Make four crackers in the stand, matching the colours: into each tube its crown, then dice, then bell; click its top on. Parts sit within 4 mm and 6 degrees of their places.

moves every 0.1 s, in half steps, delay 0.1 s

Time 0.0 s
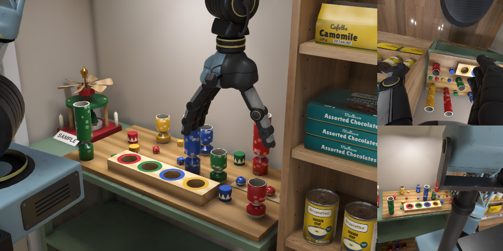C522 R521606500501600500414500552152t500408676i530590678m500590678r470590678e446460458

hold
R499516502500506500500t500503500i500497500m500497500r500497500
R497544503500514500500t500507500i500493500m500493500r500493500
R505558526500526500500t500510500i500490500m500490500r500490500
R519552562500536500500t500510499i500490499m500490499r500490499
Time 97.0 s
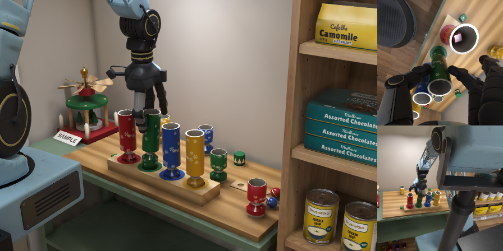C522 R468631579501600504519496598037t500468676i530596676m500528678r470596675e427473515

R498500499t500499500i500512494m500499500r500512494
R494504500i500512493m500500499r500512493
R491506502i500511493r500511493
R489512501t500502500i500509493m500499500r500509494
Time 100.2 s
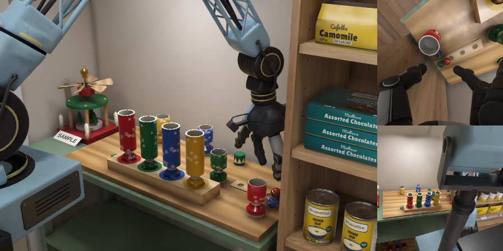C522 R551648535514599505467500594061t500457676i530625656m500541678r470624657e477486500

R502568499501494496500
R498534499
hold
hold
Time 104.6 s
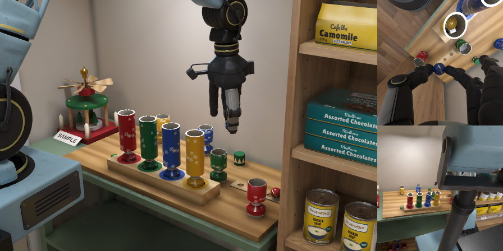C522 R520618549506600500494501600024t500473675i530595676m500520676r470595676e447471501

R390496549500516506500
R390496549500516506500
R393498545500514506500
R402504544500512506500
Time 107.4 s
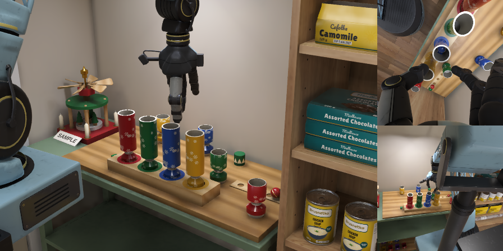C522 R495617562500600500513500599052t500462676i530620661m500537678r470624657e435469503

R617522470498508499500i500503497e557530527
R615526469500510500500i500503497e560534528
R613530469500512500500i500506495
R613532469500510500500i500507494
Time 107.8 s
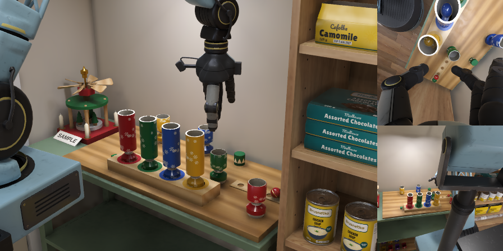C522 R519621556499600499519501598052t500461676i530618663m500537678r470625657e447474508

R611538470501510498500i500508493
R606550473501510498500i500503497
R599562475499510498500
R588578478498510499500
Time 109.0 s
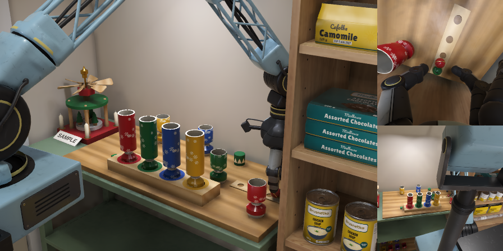C522 R558660546499600498535502594052t500461676i530625657m500537678r470625657e484507520

hold
hold
R500516500
R502532501t500504500m500497500
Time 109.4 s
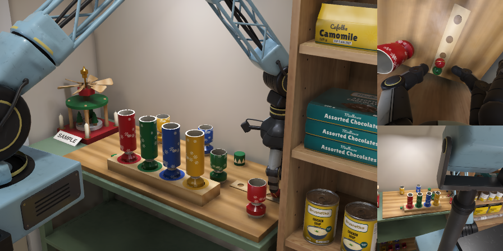C522 R558660546500600498535502594052t500461676i530625657m500537678r470625657e484507520

R502542501m500496500
R500536500t500504500m500496500
R498528499t500504500m500496500
R500518500t500501500m500499500
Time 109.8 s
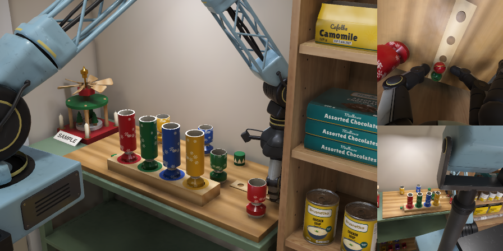C522 R558668546499600498535502594044t500465676i530625657m500532678r470625657e487512521

R500510500t500505499i500498502m500493499r500498502
Rt500501500i500501500m500500501r500500499
Rt500502500i500500501m500497500r500499500
Rt500508498i500497503m500488497r500498502
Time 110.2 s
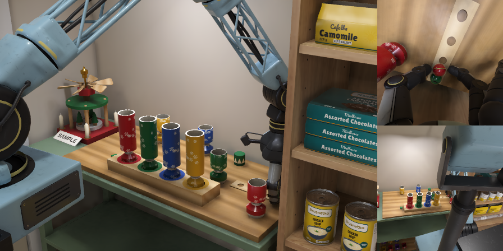C522 R558670546500600498535502594039t500468675i530625657m500530678r470623659e488513522

Rt500502500i500500499m500498500r500503497
Rt500503501i500501499m500498501
R499500498t500502501i500502498m500503501
R499500498t500503501
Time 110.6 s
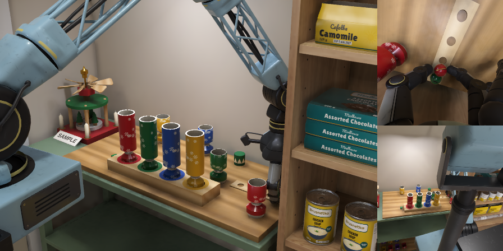C522 R558670546500600498535502594031t500471675i530624657m500526678r470621661e488513522

Rt500504500
Rt500503499i500498501m500493498r500503497
Rt500508497i500493506m500483495r500500499
Rt500500501i500501499m500501501r500505496
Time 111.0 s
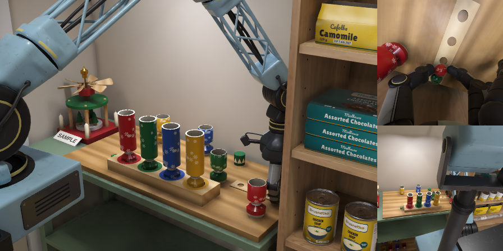C522 R558670546500600498535502594027t500475675i530623658m500526677r470619662e488513521

Rt500502500i500502499m500495499r500505495
Rt500508498i500497503m500486496r500503498
Rt500515494i500492506m500476490r500497503
Rm500475490r500494505
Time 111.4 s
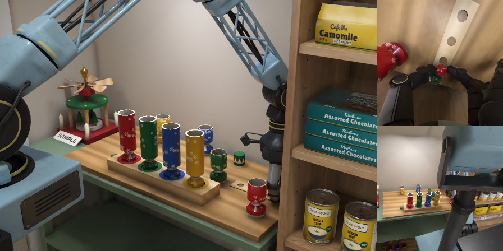C522 R558670546500600499535501594023t500479675i530619662m500525678r470620662e488513521

Rt500514495i500492506m500474490r500491506
Ri500492505r500493505
R499498498i500492505r500496503
R499496498t500513495i500492505
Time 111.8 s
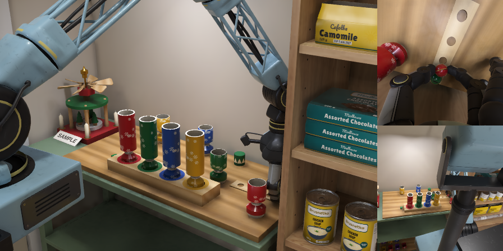C522 R558670546500600499535501593023t500479675i530609669m500525678r470607671e488513521

R499492498t500512496i500492505m500475491r500501499
R499490498t500511496i500492505m500476491
Rt500510497i500491504m500478492
Rt500504499i500492504m500486495r500495503
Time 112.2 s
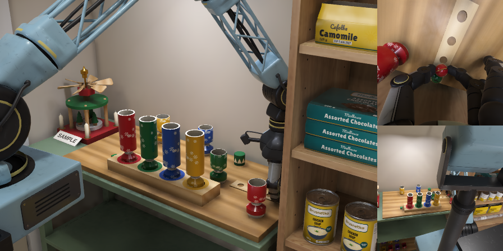C522 R557668545500600499535502594022t500480675i530599674m500524678r470608670e487512521

Rt500500501i500494503m500493498r500494503
Rt500499500i500501499m500495498r500498501
R500494500i500507496r500502499
R499472502i500511495m500496499r500503498
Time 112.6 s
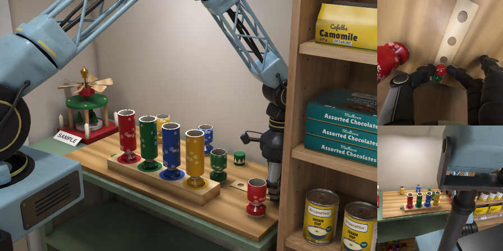C522 R558668545500600498535502594024t500476676i530597675m500524678r470604672e487512521

R498444501t500503499i500510495m500496499r500503498
R490410505t500505498i500503498m500494498
R479388508i500497501m500492498r500498501
R463380518t500506498i500494503m500491497r500496502
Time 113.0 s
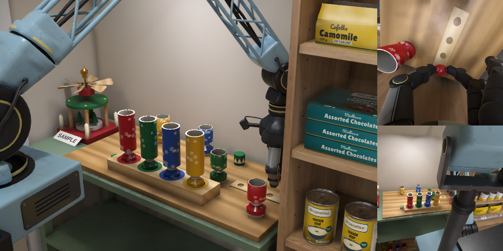C522 R556652546500600499535501594024t500477675i530604671m500524678r470606671e480501518

R447386524t500507498i500493504m500489496r500495503e423428486
R428400531t500508498i500494503m500486496r500494503e417434490
R416412538t500510497i500495502m500485495e415438490
R405428541t500511497m500483494r500496502e417446490
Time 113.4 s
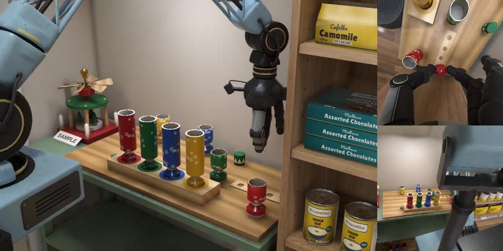C522 R542631552500600499535501594022t500478675i530597675m500523678r470600674e464486514

R395444544t500511496i500498501m500482493r500496502e419452491
R388458548500500500500t500510497m500483494e423460494
R385468549t500509497m500485495r500497501e426466495
R383478549t500508497m500486495e432474497
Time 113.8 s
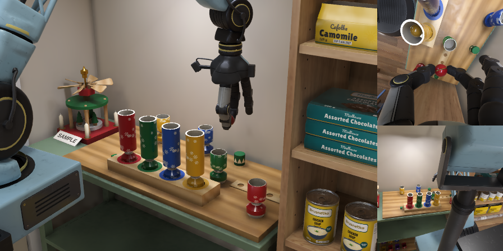C522 R520621562501600499535500594022t500478675i530595676m500523678r470596676e447477513

R383486551t500504499m500491497r500498500e436480498
R383492551t500502500i500502499m500495499r500502499e439482501
R383494551i500505498r500506497e443486502
R383494551i500507497r500508497e443488502
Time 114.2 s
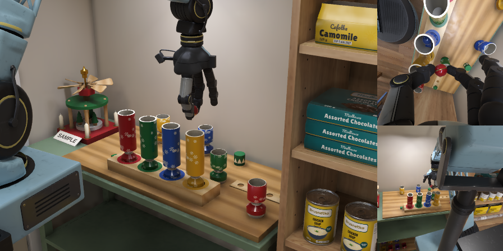C522 R498619571500600499535501594023t500477676i530595676m500524678r470595676e437474512

R383496551i500507497r500507497e445490503
R383496551502500501500i500506496m500496498r500506497e447492503
R383496551i500506497m500495498r500505497
R383496549t500502499i500505497m500496499r500505497
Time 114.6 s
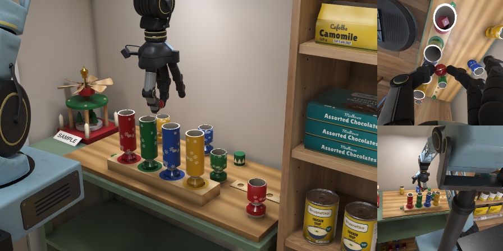C522 R471618583501600500536500593024t500477676i530605671m500524678r470605671e422472513

R388500546i500504497r500504497
R416516536t500503499m500495499
R448530522i500501499r500501499
R478524510i500500501m500494498r500499500
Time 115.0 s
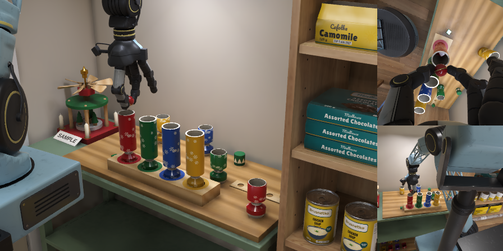C522 R454620590501600500535500594024t500477676i530608669m500524678r470608669e416472515

Rm500495498r500499501
R501500498i500499501
Rm500495499
hold
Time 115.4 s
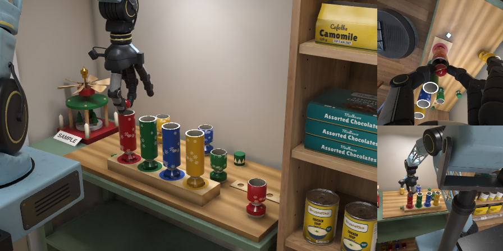C522 R452622591500600500535500594024t500477676i530608670m500524678r470608670e415473517

Rt500504499i500498501m500494498r500498501
R501504498t500502499i500499500m500497499r500499500
R504512495t500499500i500501500m500500499r500501500
R504514495m500501500
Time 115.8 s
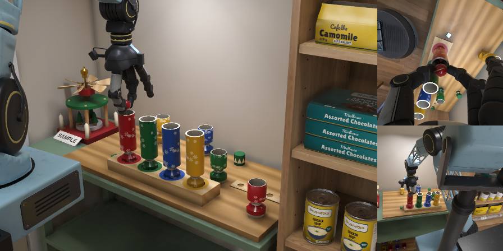C522 R453623591500600500535500594025t500477675i530607670m500525678r470607670e415474517

R503508497t500499500r500501500
Rt500499500i500499500m500501500
Rt500498500m500502500
Rt500494500i500501499m500506500r500500499
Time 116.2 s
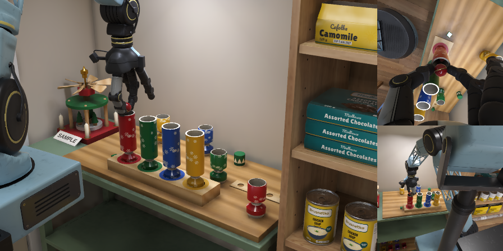C522 R453624591500600500535500594027t500475676i530607670m500525677r470608670e416474518

Rt500490500i500509494m500511501r500508494
Ri500513491m500511501r500513491
Ri500513490m500510501r500513490
Ri500509493r500509493
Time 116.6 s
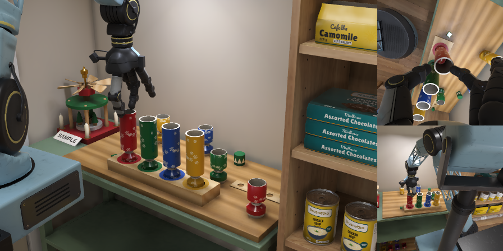C522 R453624590500600500535500594046t500466676i530619662m500535678r470619662e416474518

Ri500505495
Ri500503497r500503497
Rm500501500
Rt500495500m500506500r500501499
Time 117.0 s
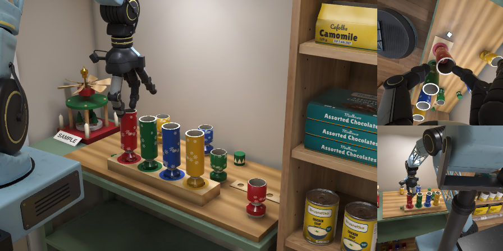C522 R453624591500600500535500594050t500465676i530624657m500538678r470622660e416474518

R500500500t500491500m500510500r500505496
R500498500t500488500m500514500r500505496
Rt500488500m500511500r500502498
Rt500489500m500506500
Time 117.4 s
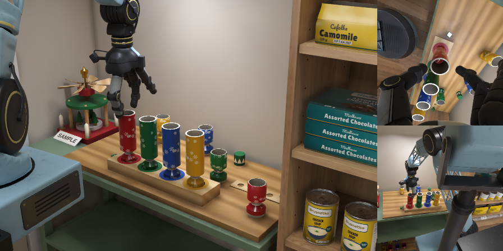C522 R453624591500600500535500594073t500455676i530624657m500551678r470625657e416474518

Rm500501500r500501499
R504494501500498500500m500498500
R511472505501492498500
R530458513501480496500
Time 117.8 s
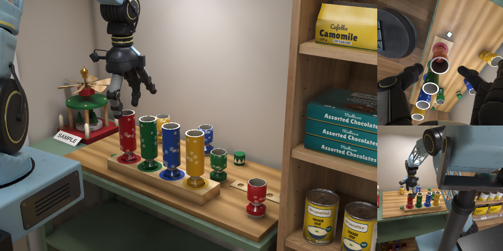C522 R454622591500600500533500594080t500448676i530624657m500551678r470623658e416473517

R564472529502466494500
R597498545502452492500
R614520552503444490500
R614526551503438488500e561538541
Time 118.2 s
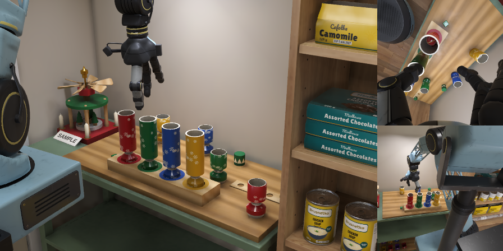C522 R468619598505600502508498600080t500448676i530624657m500551678r470624658e421474518

R612528550507436490500e569540535
R612532552509434490500
R614536551511436491500
R609546547511438493500
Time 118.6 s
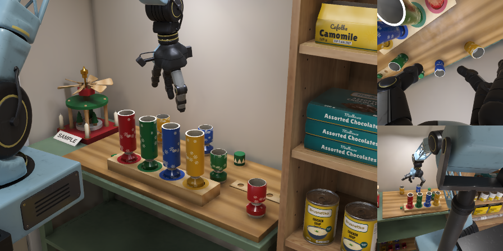C522 R494626609509599510457495590080t500448676i530624657m500551678r470624658e441485526

R594566542512442493500
R576580533512448495500
R547578518509460497500
R521562508507474498500
